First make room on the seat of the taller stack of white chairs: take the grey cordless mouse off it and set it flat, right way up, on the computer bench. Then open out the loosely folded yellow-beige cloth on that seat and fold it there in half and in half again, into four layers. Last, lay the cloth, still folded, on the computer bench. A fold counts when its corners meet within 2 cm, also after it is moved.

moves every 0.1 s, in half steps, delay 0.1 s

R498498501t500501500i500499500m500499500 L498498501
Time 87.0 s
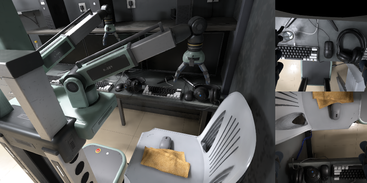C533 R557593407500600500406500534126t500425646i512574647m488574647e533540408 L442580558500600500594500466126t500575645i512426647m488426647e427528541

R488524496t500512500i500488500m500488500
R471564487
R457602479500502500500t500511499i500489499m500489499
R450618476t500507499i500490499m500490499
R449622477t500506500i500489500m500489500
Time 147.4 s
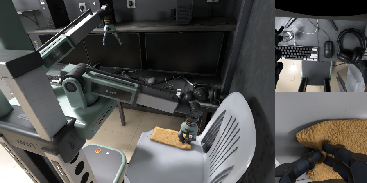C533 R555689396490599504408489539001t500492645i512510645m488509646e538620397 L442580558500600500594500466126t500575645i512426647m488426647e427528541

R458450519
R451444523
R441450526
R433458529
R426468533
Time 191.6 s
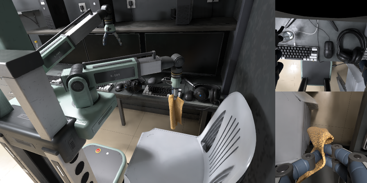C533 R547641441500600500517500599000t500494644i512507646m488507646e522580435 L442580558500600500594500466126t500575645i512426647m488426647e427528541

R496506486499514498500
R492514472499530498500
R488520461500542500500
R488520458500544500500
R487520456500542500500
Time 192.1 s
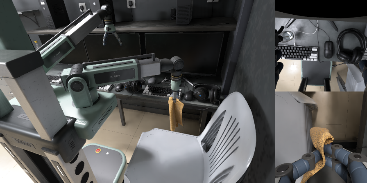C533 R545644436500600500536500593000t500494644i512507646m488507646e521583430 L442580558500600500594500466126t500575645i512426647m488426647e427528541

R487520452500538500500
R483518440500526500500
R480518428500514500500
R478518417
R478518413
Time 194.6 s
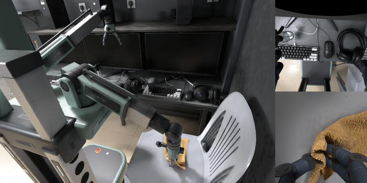C533 R530683360504599512534488593000t500494644i512507646m488507646e506613365 L442580558500600500594500466126t500575645i512426647m488426647e427528541

R492528467
R494512483
R497502495500498500500
hold
hold
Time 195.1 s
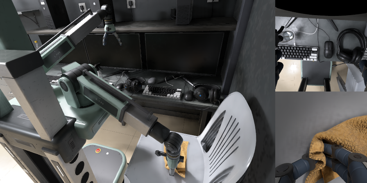C533 R528688354505599513530486594000t500494644i512507646m488507646e506618358 L442580558500600500594500466126t500575645i512426647m488426647e427528541

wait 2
Rt500505497i500496497m500497498
Rt500491501i500508500m500508500
Rt500482502i500516501m500516501
Rt500480502i500517501m500518501
Rt500487501m500513501
Ri500506500m500506500
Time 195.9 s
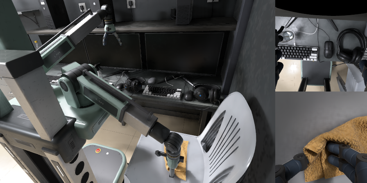C533 R528688354505599513530486594026t500477645i512521646m488521646e506618358 L442580558500600500594500466126t500575645i512426647m488426647e427528541

Ri500502500
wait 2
R495494489492504502500
R490488476485506507500
R487474468483510506500
R487458468485512507500
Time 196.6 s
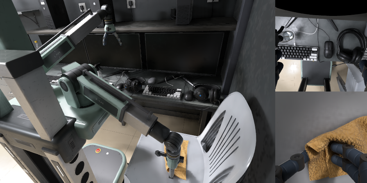C533 R528688352503599510532490594033t500475645i512524646m488524646e506618359 L442580558500600500594500466126t500575645i512426647m488426647e427528541

R490440476489514505500
R494432483491516505500t500504500i500495500m500496500
R502434499495524503500
R507444512497532502500t500504500m500496500
R516456526498540501500t500504500i500495500m500496500
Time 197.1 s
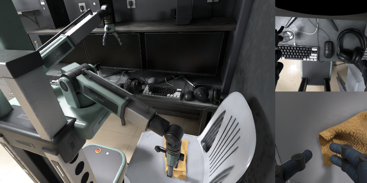C533 R526675347500600501545499589026t500478645i512520646m488521646e506606360 L442580558500600500594500466126t500575645i512426647m488426647e427528541

R519464535498542501500t500504500i500495500m500496500
R523470542500544500500t500504500m500496500
R525474545500544500500t500504500i500495500m500496500
R525480545500546500500t500504500i500495500m500496500
R524486547500546500500t500504500i500495500m500496500
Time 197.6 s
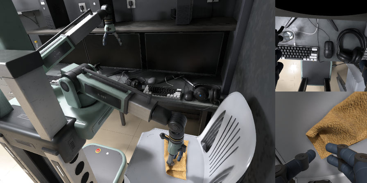C533 R531668355500600500571500571015t500483645i512514647m488516646e510601367 L442580558500600500594500466126t500575645i512426647m488426647e427528541

R523494545500546500500t500504500m500496500
R523498545500546500500t500504500m500496500
R523502545500546500500t500502499i500498499m500499499
R521506546502544499500t500508497i500493498m500494498
R521508546501544497500t500502500i500498500m500499500
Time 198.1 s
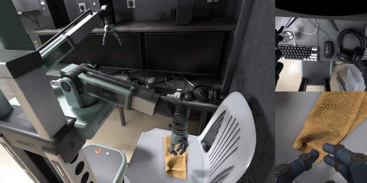C533 R536668364499600500589501545006t500488645i512510646m488512646e513601373 L442580558500600500594500466126t500575645i512426647m488426647e427528541

R521510546500544500500t500506498i500496498m500495499
R522512548500546500500t500497502i500503501m500501501
R522512548500546500500m500501501
R522512548500546500500
R523510545500546500500i500502501
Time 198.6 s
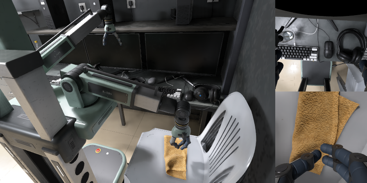C533 R541671375500600500600500510002t500490645i512508646m488509646e518604383 L442580558500600500594500466126t500575645i512426647m488426647e427528541

R523510545500546500500
R523512545500546500500
R522512548500544500500
R520510544501542497500
R514506531501530497500
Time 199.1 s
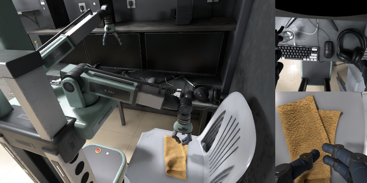C533 R545673384499600500598501479004t500489645i512510647m488510646e522606389 L442580558500600500594500466126t500575645i512426647m488426647e427528541

hold
hold
R498498501
hold
R499500503501498502500
R506512506500486504500
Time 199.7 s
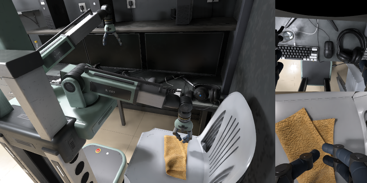C533 R547675388500600500594500466004t500489645i512510647m488510646e523607392 L442580558500600500594500466126t500575645i512426647m488426647e427528541

R512528512500474507500
R517538516500464507500
R518542517501460506500
R517542516502460508500
R514542515502464508500
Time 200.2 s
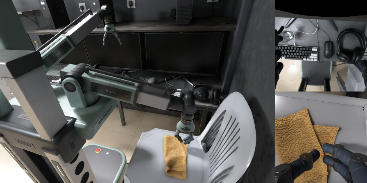C533 R550683391495600500599505490004t500489645i512510647m488510646e529614394 L442580558500600500594500466126t500575645i512426647m488426647e427528541

R511540510501476506500
R503534505t500494500i500506500m500505500
R498522501499498498500
R494508501500500496500m500505500
R491500501t500495500i500506500m500506500
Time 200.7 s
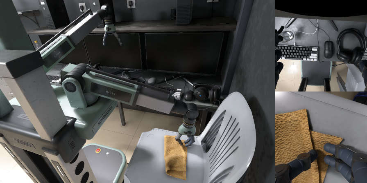C533 R551689392493600500600507500011t500485645i512513646m488513646e533619395 L442580558500600500594500466126t500575645i512426647m488426647e427528541

R489500502500500496500t500492501i500508501m500508501
R491500501t500491501i500509501m500509501
R491500501501500497500t500490501i500510501m500510501
R491500501t500491500i500510501m500511501
R491500501501500497500t500490499i500511500m500512500
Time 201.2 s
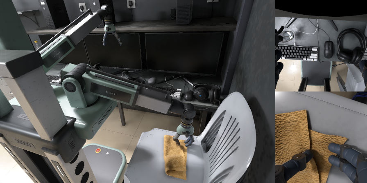C533 R549689392495600500600505501030t500475646i512522646m488522646e529619395 L442580558500600500594500466126t500575645i512426647m488426647e427528541

R491500501t500492499i500510500m500511500
R491500501t500491500i500511500m500511500
R491500501i500509500m500509500
R491500501t500495500i500506500m500506500
R493500500t500499500i500501500m500501500
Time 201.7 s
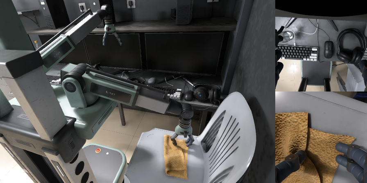C533 R548689392496600500600504501051t500465645i512533646m488533646e527619395 L442580558500600500594500466126t500575645i512426647m488426647e427528541

R493500500t500503500i500497500m500498500
R491500501499500498500t500500501i500500501m500500501
R490500499t500502500i500499500m500499500
R490500499t500499500i500501500m500501500
R490500499t500496500i500504500m500503500
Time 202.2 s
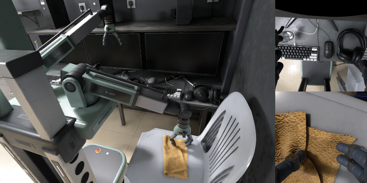C533 R546689392497600500600503501051t500466645i512533646m488534646e525619395 L442580558500600500594500466126t500575645i512426647m488426647e427528541

R491500501t500494500i500506500m500505500
R491500501t500493501i500506501m500506501
R491500501t500491501i500508501m500508501
R491500501t500491500i500508501m500508501
R491500501t500490499i500510500m500510500
